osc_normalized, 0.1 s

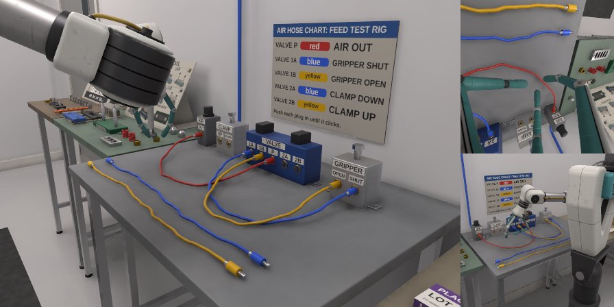R 577 -133 944, 30 30 -91, 65 63 42, 35, tips 0 -27 168, 19 11 199, -20 11 200. Base. Camera -113 -937 1227, 75 58 -31, 61 -79 -1

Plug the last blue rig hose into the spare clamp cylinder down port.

[-0.055, 0.102, -0.002, 0.004, -0.003, 0.106, 0.61, 0.000, 0.000, 0.000, 0.000, 0.000, 0.000, 0.000, 0.000, 0.000, 0.000, 0.000, 0.000]
